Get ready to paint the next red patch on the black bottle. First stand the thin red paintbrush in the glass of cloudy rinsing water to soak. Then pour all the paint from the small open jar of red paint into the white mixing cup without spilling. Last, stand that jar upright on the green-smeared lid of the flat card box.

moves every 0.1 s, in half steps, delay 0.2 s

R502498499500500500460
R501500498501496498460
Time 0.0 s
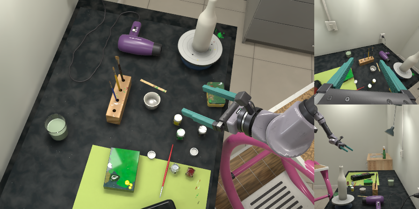C562 R536697362431545556563499578080e629590357

R501504498499492496460
R497512497499484489460
R495520496499474481481
R493528496499462473500
R493534494499452466500
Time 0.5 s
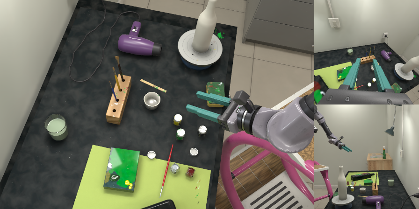C562 R535699362429549550556496583023e629589358

R494538492498446464500
R494540490498444464500
R496540491498444462500
R498540493498444462500
R496544493496442463500
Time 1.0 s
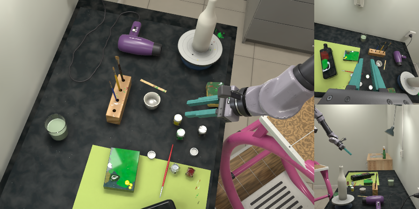C562 R534709360432570519512486598022e631586369

R496554493494440469500e460516495
R494560490494442476500e442526500
R498564493494446484500e431530516
R495566496491448489500
R493582494489444495500
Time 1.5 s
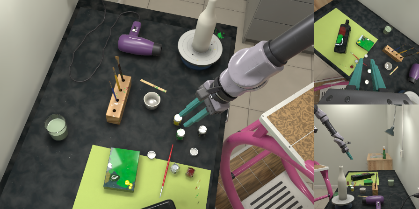C562 R532723358452587487460492591022e623589371

R491598493485440500500
R493608494482438505500e379588545
R493610494479440509500
R493612494478442511500
R495614496480444511500
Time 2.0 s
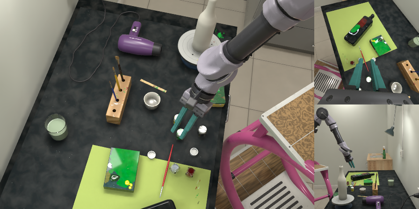C562 R530746357468584456420501560022e598604381

R497610495485456510500
R501604496490470507500
R501586498493484502500
R502570501498492501500
R502546499
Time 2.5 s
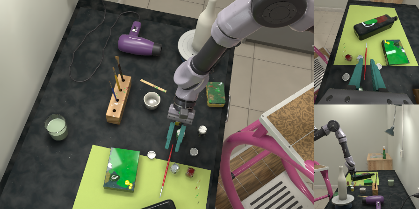C562 R529775356484575436403500525022e573633392

R502528499
R500510500
hold
hold
hold
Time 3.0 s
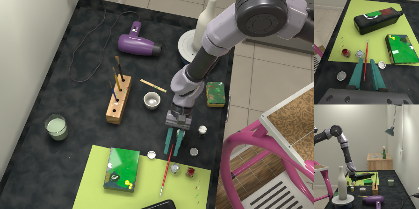C562 R529784356485574435403500523022e568644394

hold
hold
R502496499
hold
R502496499
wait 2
R502508499
R502518501
R504532501500502500500
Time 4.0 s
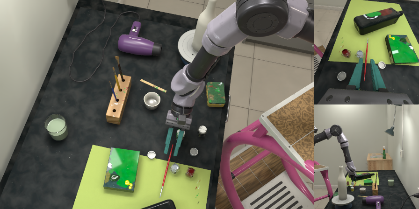C562 R529784356485574435403500523022e568644394

R504540501
R504536499e487534496
R502524501
hold
R500502500
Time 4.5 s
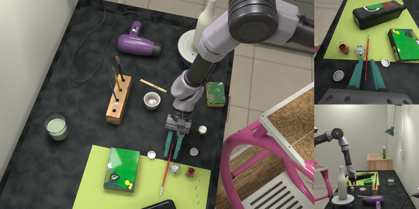C562 R530792356484574435403500524022e565651394

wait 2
R502498499
R502502499
R502506499
R502510501
R502510501
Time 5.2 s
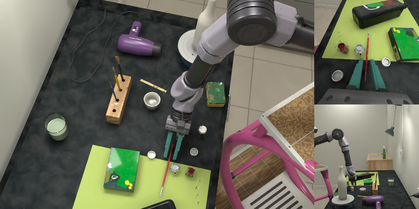C562 R529793356484574435403500524022e565652394

R500508500
R501508498
R502498499
hold
R501498498
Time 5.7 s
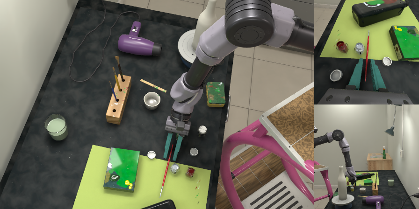C562 R530796356484574435403500524022e564654394

hold
hold
hold
R502498501500500500478
hold
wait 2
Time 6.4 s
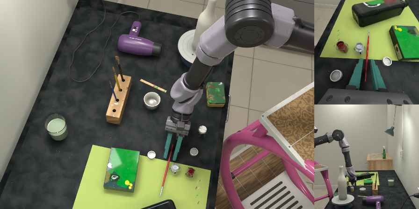C562 R529796356484574435403500524022e564654394

hold
R501490498
R501480498
R500460500
R497444503502498501500
R485426508509496505500
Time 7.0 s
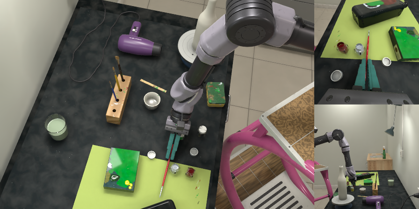C562 R529794356484574435403500524005e564653394

R471416515516494509500
R449416525529492514500
R430424534538490519500
R417426535545488523500
R415426536549486524500
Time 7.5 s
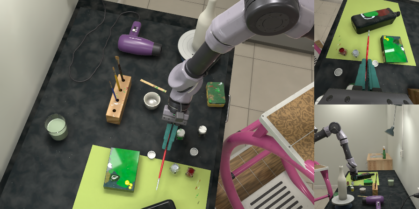C562 R523776360482580443402492520005e572636388

R412426531553486527500
R413426529555486528500
R412428525556484528500
R411430521556484528500
R412438519558486531500e524526384
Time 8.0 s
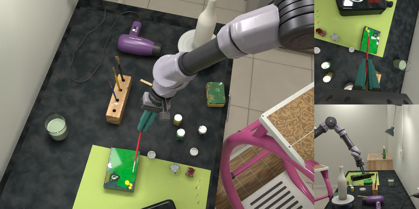C562 R501758369468592477406467499005e581624367

R415446515558486531500
R416454512558484531500
R415460514558484531500
R418470512558484531500
R420480513558484531500
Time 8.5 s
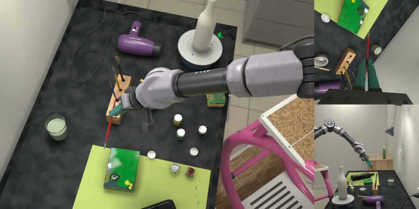C562 R479743373446583515419453465005e587631340

R420490513558484531500
R423496514556484530500
R435504511549486526500
R447506510540488522500
R463508506529492516500
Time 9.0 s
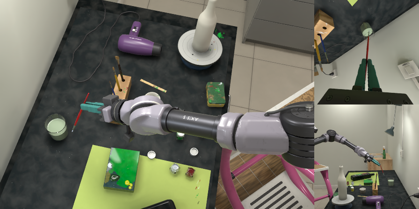C562 R458738377424552540437460433005e586660320

R478506504518496509500
R491502502509498505500
hold
hold
hold
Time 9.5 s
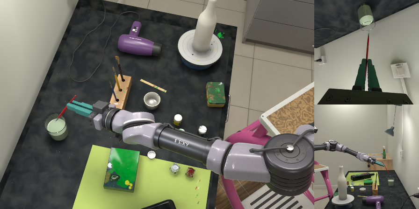C562 R448739378417533544446470421005e586685315

hold
hold
R504498501
R506498502
hold
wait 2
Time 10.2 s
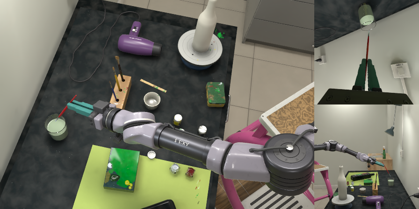C562 R449740378417533544446470421005e586685315

R500502500
R498508499
R496522501
R494534498
R492546500
R488552499
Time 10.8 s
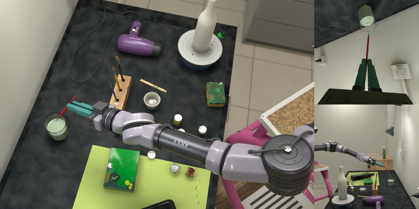C562 R448742379417533545446470421005e586688315

R485558500
R486556498
R490550499
R492540500
R494528498
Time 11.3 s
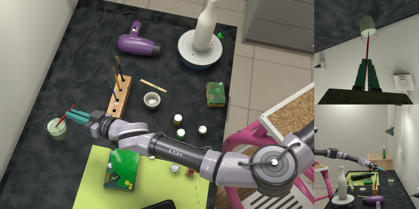C562 R444756378417533545446470421005e586709319

R498516499
R501504498
R502500501
hold
hold
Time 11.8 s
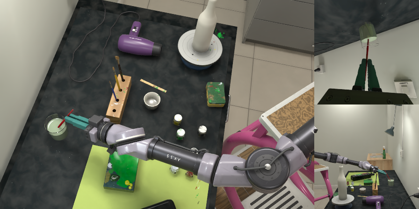C562 R443763378417533545446470421005e586720322

R502500501500500500540
R502500501500500500540
R502500501500500500540
R502500501501500498540
R500500500501500498540
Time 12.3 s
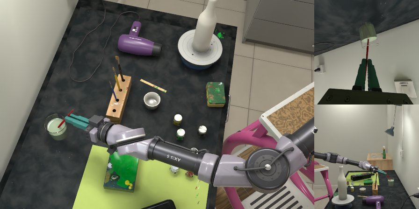C562 R443763378417532545446469421005e587720322

R500496500500500500520
hold
hold
hold
hold
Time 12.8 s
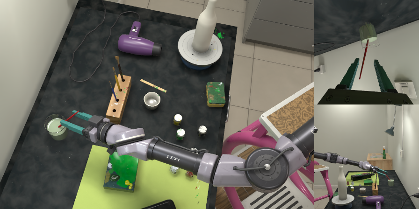C562 R443764378417533545446470421045e586721323

R507494498
R512490495
R524484488
R538476482
R554466471498500501500
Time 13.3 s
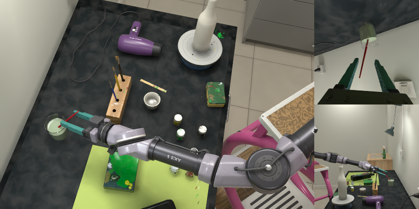C562 R443763378417533545446470421050e587719321

R570462466495502503500
R583468465484508506500
R588482469468516512500
R586492474453522518500
R583500478445524520500
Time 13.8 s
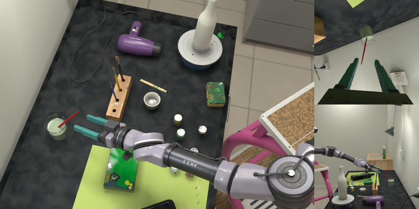C562 R458756370417533544446465424050e594699308

R579502479442526521500
R579502479442526521500
R579504479443526519500
R576502482445526520500
R576506480444526522500
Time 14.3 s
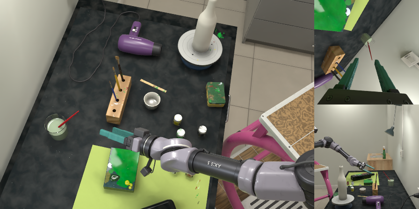C562 R479756363419539544443427461050e600672303

R577510478444526522500
R577512478445528520500
R577516478445528520500
R577520478445530520500
R577524478447530518500
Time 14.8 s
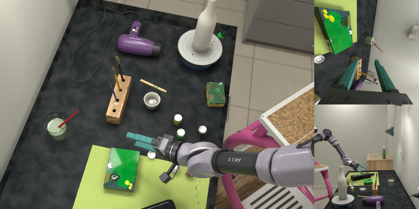C562 R498759358421546541456411515050e601652308

R577526478447530518500
R577530478447532518500
R577534478445534518500
R577538476446534516500
R577540476448534516500
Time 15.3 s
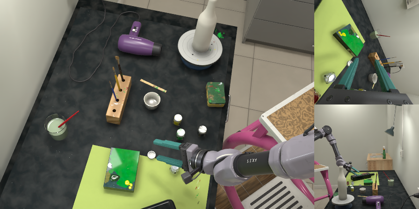C562 R518766352423552538482426564050e601643314

R577540478448534516500
R577540478448534516500
R577540478448534516500
R569536478452530516500
R559532481459526513500
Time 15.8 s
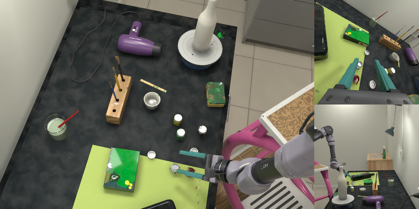C562 R538776346426558535515464592050e597643317

R546524486468520510500
R530514490479514507500
R518506497489508503500
R509502498
hold
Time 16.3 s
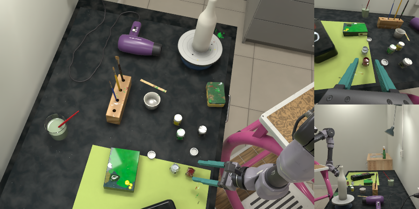C562 R551783341427561530537498593050e593648318

hold
hold
hold
hold
R500500500
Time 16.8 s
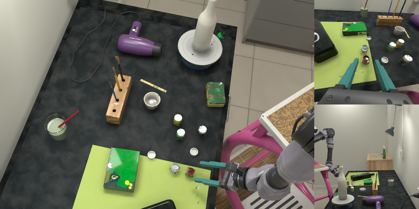C562 R552784341427561530538500592050e593648318

hold
R500498500
hold
hold
R498504501
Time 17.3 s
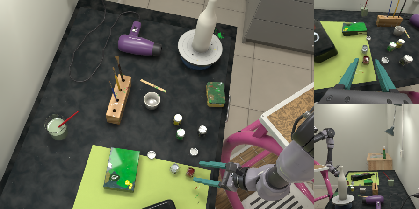C562 R552784341427561530538500592050e593648318

R493512502
R486526506
R479536509
R479538509
R484532506
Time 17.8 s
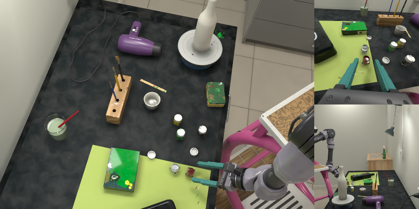C562 R550787342427561530538500592050e591651318

R493522504
R495512503
hold
hold
hold
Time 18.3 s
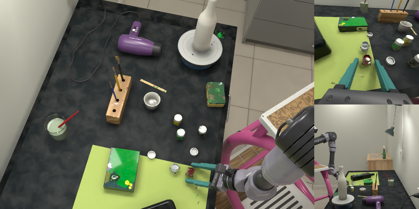C562 R546794343427561530538500592050e588659318

R502498499500500500460
R502498499500500500460
R502498499500500500460
hold
R500498500500500500469
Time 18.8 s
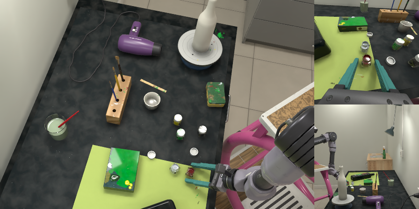C562 R546795343427561530538500592050e588659318

hold
R502494501
R502486501
R502472501
R499456502
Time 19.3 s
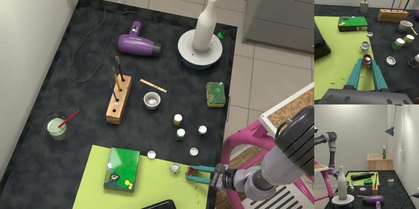C562 R546794343427561530538500592027e588659319

R492438512500504500500
R481426532498510499500
R465430557498518501500
R451444580498524501500
R442460594498530501500
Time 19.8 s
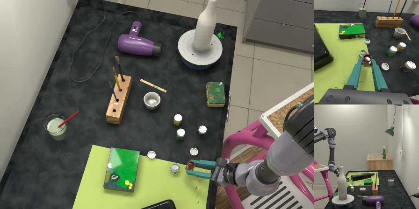C562 R544782346428562532541500591027e589646323

R439468599495536503500e473474565
R441474598493540504500e474482563
R445480593490542506500
R451488584488544505500
R459494574486544506500
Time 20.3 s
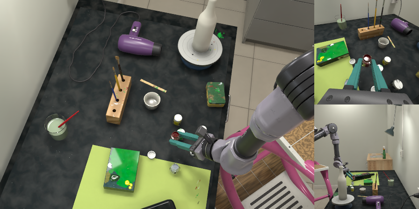C562 R530772369438562548564505576027e583637340

R466500563486544506500
R472506556486544506500
R474510549485544508500
R474510547483544510500
R475510545483542508500
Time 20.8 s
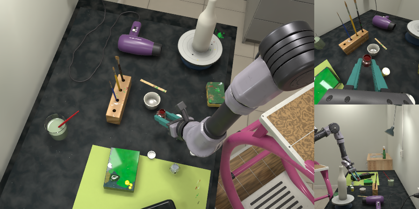C562 R519772388457566561588516545027e576637355

R476510547483542508500
R477510545483542508500
R477510545483542508500
R478510542486540506500
R480508536488536507500
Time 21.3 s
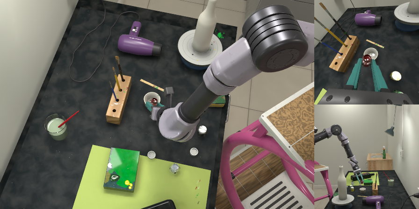C562 R512775400476573564596527505027e570642370

R485504525490526506500
R491502516493516504500
R498500508497508503500
R499498504499504502500
R500498500
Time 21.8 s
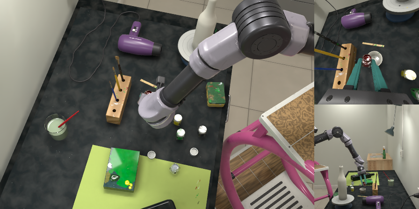C562 R507777408490579561592530476027e567647381

hold
hold
hold
hold
hold
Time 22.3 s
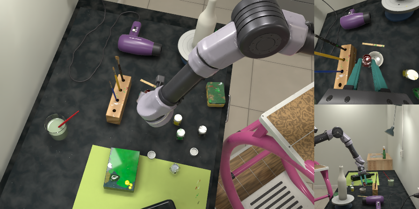C562 R507778409491579561592531474027e566647381

hold
hold
hold
hold
hold
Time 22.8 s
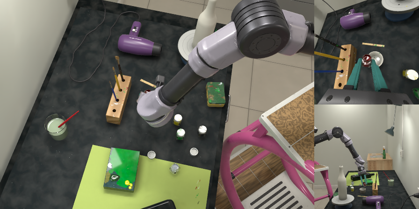C562 R507778409491579561592531474027e566647381

hold
hold
hold
hold
hold
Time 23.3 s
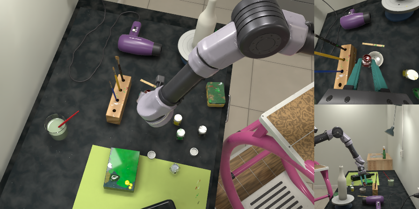C562 R507778409491579561592531474027e566647381

hold
hold
hold
hold
hold
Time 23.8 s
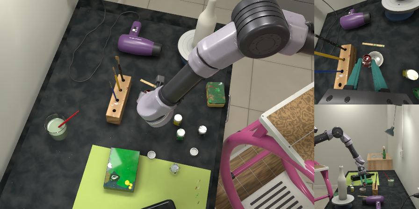C562 R507778409491579561592531474027e566647381

hold
hold
hold
hold
hold
